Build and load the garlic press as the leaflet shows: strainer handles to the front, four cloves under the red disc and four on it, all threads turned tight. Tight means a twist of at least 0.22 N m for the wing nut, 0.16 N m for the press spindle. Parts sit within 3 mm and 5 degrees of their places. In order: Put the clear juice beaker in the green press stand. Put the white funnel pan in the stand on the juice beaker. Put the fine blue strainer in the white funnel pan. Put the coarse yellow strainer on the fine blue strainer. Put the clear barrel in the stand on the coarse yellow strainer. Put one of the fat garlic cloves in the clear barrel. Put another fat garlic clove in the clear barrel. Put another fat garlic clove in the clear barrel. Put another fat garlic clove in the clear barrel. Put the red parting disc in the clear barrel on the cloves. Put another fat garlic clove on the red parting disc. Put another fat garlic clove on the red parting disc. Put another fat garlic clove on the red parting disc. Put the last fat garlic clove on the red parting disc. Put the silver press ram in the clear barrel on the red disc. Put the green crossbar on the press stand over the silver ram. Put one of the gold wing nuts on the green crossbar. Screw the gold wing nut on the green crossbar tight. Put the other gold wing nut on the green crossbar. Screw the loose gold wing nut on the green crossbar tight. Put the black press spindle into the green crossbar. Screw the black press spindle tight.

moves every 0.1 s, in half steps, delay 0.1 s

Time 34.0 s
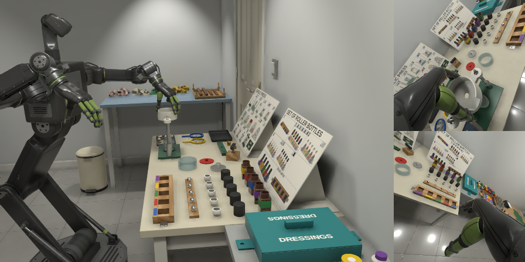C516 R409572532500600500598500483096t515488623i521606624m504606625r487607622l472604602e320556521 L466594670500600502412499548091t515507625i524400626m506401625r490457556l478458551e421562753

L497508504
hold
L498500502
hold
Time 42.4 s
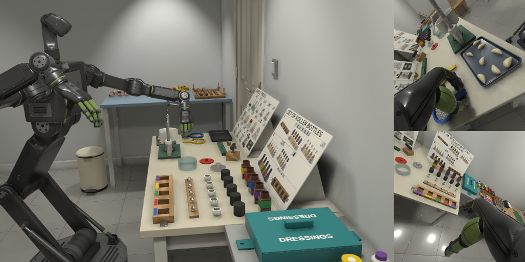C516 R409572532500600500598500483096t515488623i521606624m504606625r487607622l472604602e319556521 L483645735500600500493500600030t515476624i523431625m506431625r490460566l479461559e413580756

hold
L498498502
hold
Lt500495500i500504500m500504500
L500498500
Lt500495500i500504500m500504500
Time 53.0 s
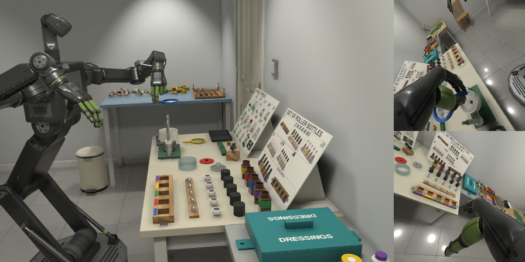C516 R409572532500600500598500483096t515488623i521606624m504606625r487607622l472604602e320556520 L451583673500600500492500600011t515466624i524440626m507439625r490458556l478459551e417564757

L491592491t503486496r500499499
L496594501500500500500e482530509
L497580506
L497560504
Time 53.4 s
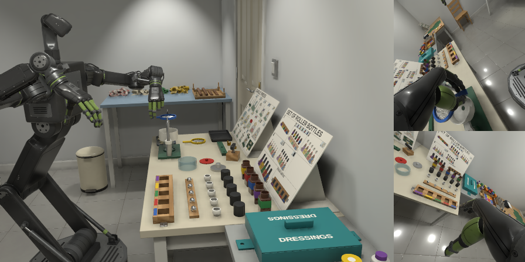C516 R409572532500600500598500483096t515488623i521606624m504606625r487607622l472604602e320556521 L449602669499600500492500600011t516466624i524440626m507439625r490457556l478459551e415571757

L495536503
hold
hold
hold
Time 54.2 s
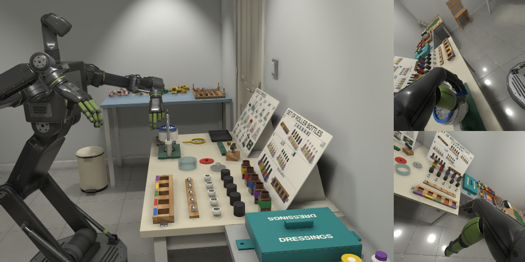C516 R409572532500600500598500483096t515488623i521606624m504606625r487607622l472604602e319556521 L449614669498600500491500600011t516466624i524440626m507439625r490457556l478459551e413575758

L498530502
L498524502t501490497i499506498m499505499
L497516504t500497499i500502499m500502499
Lt500501500i500499500m500499500
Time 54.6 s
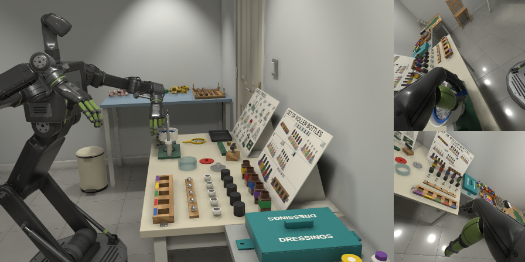C516 R409572532500600500598500483096t515488623i521606624m504606625r487607622l472604602e319556521 L449621669498600500491500600012t516466624i524440626m507439625r490457556l478459551e412578758

Lt500503500i500497500m500497500
Lt500504500i500495500m500495500
Lt500508500i500492500m500492500r500502504l500501502
Lt500506500i500494500m500496500r500501504l500502505
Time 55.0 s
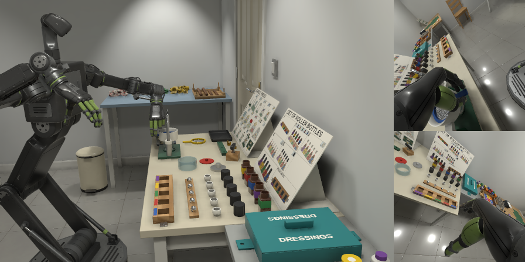C516 R409572532500600500598500483096t515488623i521606624m504606625r487607622l472604602e319556521 L449622669498600500491500600018t516469625i524437626m507436625r490457556l478459551e412578758

Lr500502507l500501504
hold
Lr500501505l500500502
L500500502i500501500r500500502
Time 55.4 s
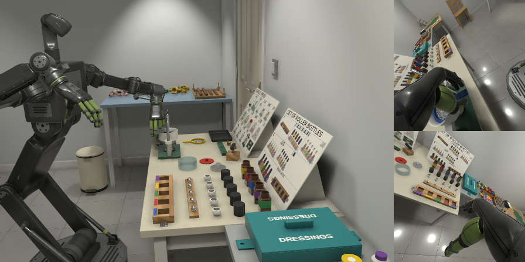C516 R409572532500600500598500483096t515488623i521606624m504606625r487607622l472604602e319556521 L449622669498600500491500600028t515475625i524431626m507432625r490460563l478460556e412578758

Lr500500502
Ll501500502
hold
hold
L498466502l500501501
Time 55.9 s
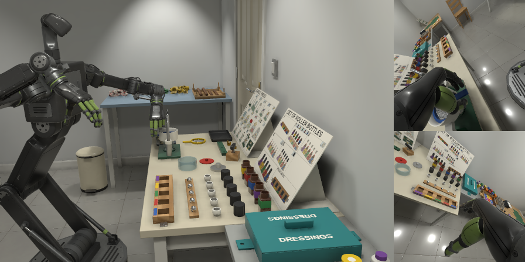C516 R409572532500600500598500483096t515488623i521606624m504606625r487607622l472604602e319556521 L449622669498600500491500600028t515475625i524432626m507432625r490460566l479460558e412578758

L498432502
L500404502
L504390503
L516386515e518452499
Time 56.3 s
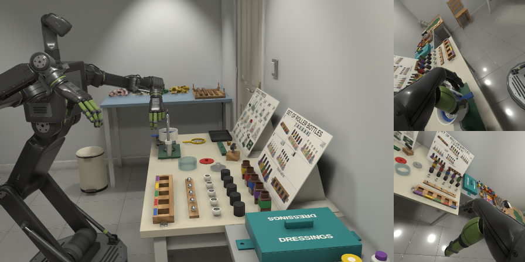C516 R409572532500600500598500483096t515488623i521606624m504606625r487607622l472604602e319556521 L449610669498600500491500600028t515475625i524432626m507432625r490460566l478461559e413574758

L532396531i500499500m500498500
L556422557500500500500
L577448579
L591478591500500498500
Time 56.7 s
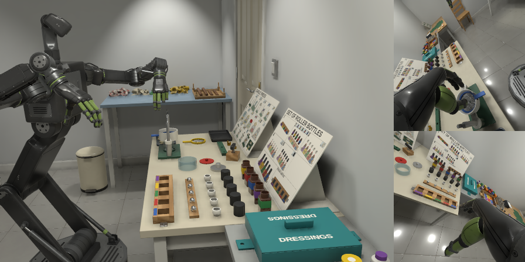C516 R409572532500600501598500483096t515488623i521606624m504606625r487607622l472604602e320556521 L456588676498600500491500600029t515475625i524431626m507431625r490460566l478461559e416565758

L595502595
L593520595500502498500
L589532591503502496500
L573552576503500496500
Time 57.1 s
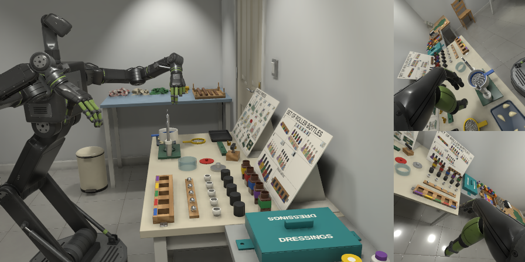C516 R409572533500600500598500483096t515488623i521606624m504606625r487607622l472604602e320556521 L476587695498600499492501600030t515475625i524431626m507430625r490460566l478461559e418564757

L554570559e513510482
L534586540e506518487
L519594523503500496500
L506598511
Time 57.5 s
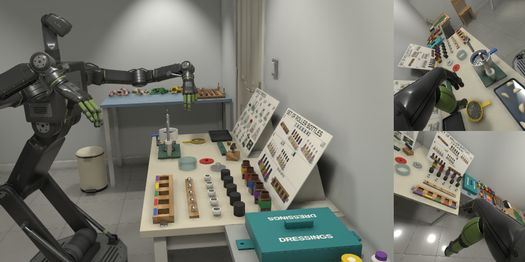C516 R409572533500600500598500483096t515488623i521606624m504606625r487607622l472604602e319556521 L490601708499600499492501600030t515475625i524431626m507430625r490460566l478461559e421566752

L499596504502500498500
L498580502
L498560502
L498532502
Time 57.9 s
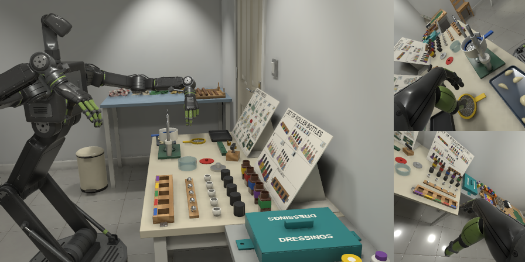C516 R409572533500600500598500483096t515488623i521606624m504606625r487607622l472604602e319556521 L491621709500600500492500600030t515475625i524431626m507430625r490460566l478461559e420574750

hold
L498498502
hold
L496502501
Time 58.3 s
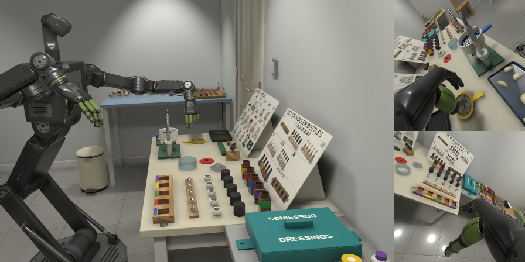C516 R409572532500600500598500483096t515488623i521606624m504606625r487607622l472604602e319556521 L491626709500600500492500600030t515475625i524431626m507430625r490460566l478461559e420576750

L488518502
L477536503500502500500
L471548502
L473552502500502500500
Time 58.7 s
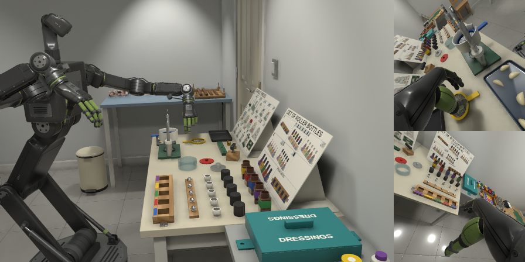C516 R409572532500600500598500483096t515488623i521606624m504606625r487607622l472604602e319556521 L488631709500600500493500600030t515475625i524431626m507430625r490460566l478461559e418578751

L482548501
L490540500e496510497
L496530501
L498518502
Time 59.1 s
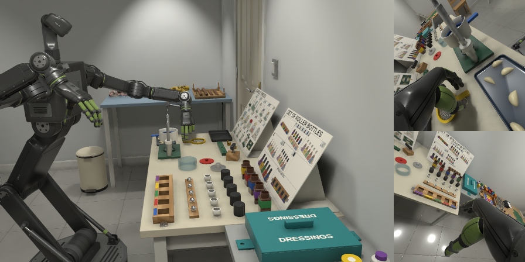C516 R409572533500600500598500483096t515488623i521606624m504606625r487607622l472604602e319556521 L485642709500600500493500600030t515475625i524431626m507430625r490460566l478461559e415582752

L498508502
hold
hold
L498498500
hold
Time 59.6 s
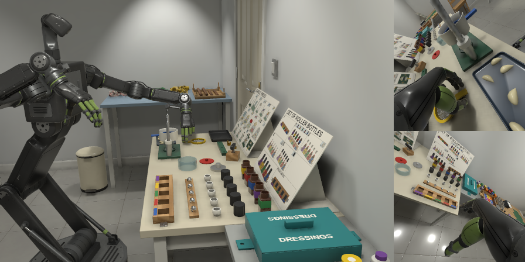C516 R409572533500600500598500483096t515488623i521606624m504606625r487607622l472604602e319556521 L485644709500600500493500600030t515475625i524431626m507430625r490460566l478461559e415583751

hold
hold
L498498500
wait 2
L500500500
L500502500
L498506502
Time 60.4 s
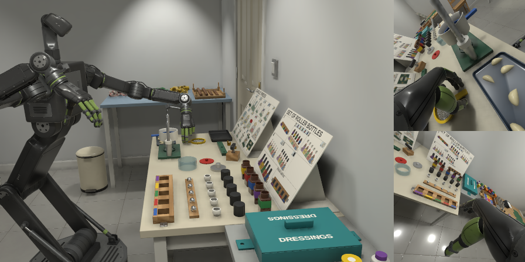C516 R409572533500600500598500483096t515488623i521606624m504606625r487607622l472604602e319556521 L485644709500600500493500600030t515475625i524431626m507430625r490460566l478461559e415583751

L498508502
L498508500
L498498502i499499500
Lt499500500
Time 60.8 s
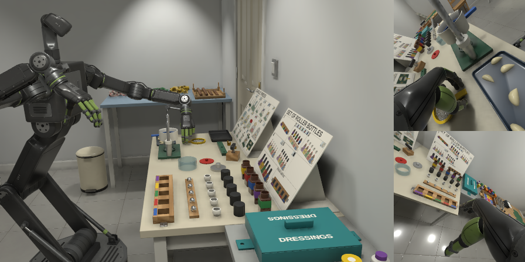C516 R409572532500600500598500483096t515488623i521606624m504606625r487607622l472604602e319556521 L485645709500600500493500600030t515476625i524432625m507430625r490460566l478461559e415584751

hold
hold
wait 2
L500498500t500494500i500505500m500505500
hold
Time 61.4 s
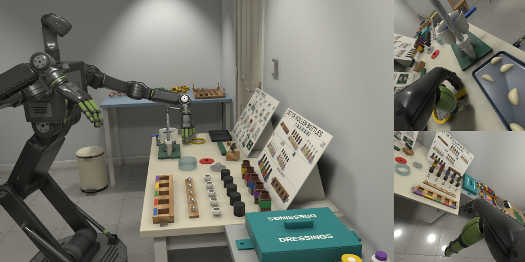C516 R409572532500600500598500483096t515488623i521606624m504606625r487607622l472604602e319556521 L485645709500600500493500600030t515476625i523431625m507430625r490460566l478461559e415584751

Lt500494500i500505500
L500498502t500495500i500505500m500505500
Lt500495500i500505500m500505500
Lt500495500i500505500m500505500
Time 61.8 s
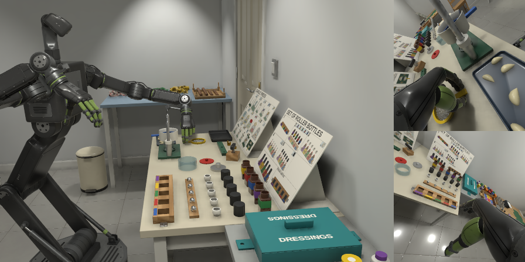C516 R409572532500600500598500483096t515488623i521606624m504606625r487607622l472604602e319556521 L485645709500600500493500600018t515469625i523437626m507436625r490460566l478461559e415584751

Lt500499500i500506500m500505500
Lt501495498i500502499m499502499
Lt501489496i499504498m499503498r500500498l501499498
Lt502483494i499505497m499505497r500500497
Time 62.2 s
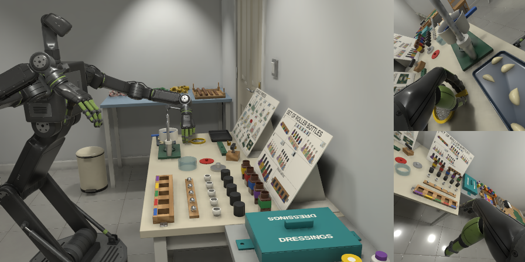C516 R409572532500600500598500483096t515488623i521606624m504606625r487607622l472604602e319556521 L485645709500600500493500600013t515469625i524441626m507440626r490460566l478461559e416584751

Ll501500497
Li499507498r500500497l500500498
L498492500i499508498m500506497r500500497l500500498
L498466500t501487496r500500497l500500498
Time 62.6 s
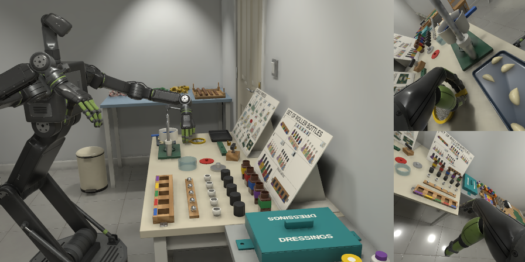C516 R409572533500600500598500483096t515488623i521606624m504606625r487607622l472604602e319556521 L485645709500600500493500600011t515466624i524439625m506439625r490460563l479461556e415584751

L500436500
L502408500r500500497l500499498
L500390500
L498382498l500499498
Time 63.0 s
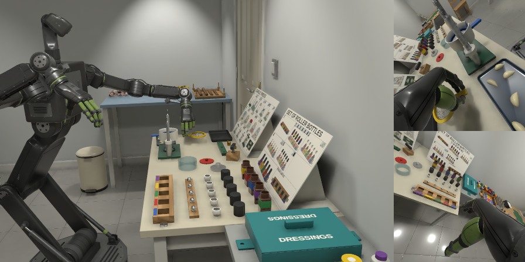C516 R409572533500600500598500483096t515488623i521606624m504606625r487607622l472604602e319556521 L485633709500600500493500600011t515466624i524440626m506439625r490460560l479460554e415579754

L497384495r500499498l500499498e506452513
L488386486498500502500
L478388474
L460396455r499498499l500499499
